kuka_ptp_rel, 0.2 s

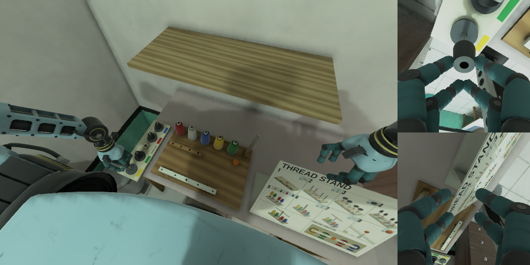R joints 79 82 -74 130 -88 95 23, 360 -300 335, -1 0 -100, -91 -41 1, 29, tips 19 -23 131, 19 23 131, -19 23 131, -19 -23 131. L joints -4 107 -49 124 -93 44 -41, 211 404 128, -19 -9 -98, 43 -90 0, 22, tips 19 20 131, 19 -19 131, -19 -6 131, -19 5 131. Torso joints 844. Base. Head 18 58. Camera 118 21 730, 50 16 -85, 31 -95 0

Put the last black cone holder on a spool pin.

R: GRIP(29.8)
L: PTP_REL {A1 -1.49, A2 -5.33, A3 0.51, A4 -3.84, A5 -3.58, A6 0.90, A7 0.40}
L: GRIP(7.1)
